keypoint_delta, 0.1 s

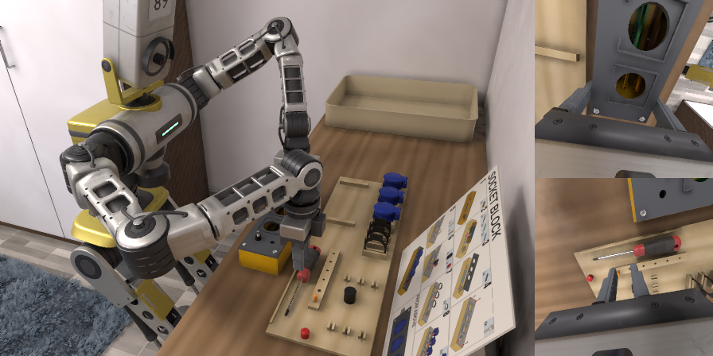R 46 604 688, 0 100 1, 37 -1 93, 24. L 56 662 1009, 0 100 0, -92 0 39, 96. Base. Camera 707, -2 51 86, 100 4 0

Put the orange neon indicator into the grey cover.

R521517473500500499499501499 L500500500537500484463500515 B500500500
